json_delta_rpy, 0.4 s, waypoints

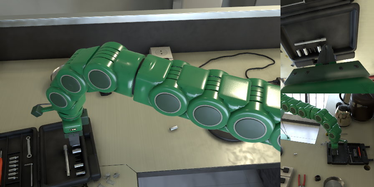R 461 785 38, 4 6 -100, 98 18 5, 4. Camera -129 637 759, 73 -6 -68, -8 -100 0

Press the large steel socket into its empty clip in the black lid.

{"arm": {"position": {"x": -1.0, "y": 0.0, "z": -1.7}, "rotation": {"roll": 0.0, "pitch": -0.2, "yaw": 0.3}, "grip": 0.00}}
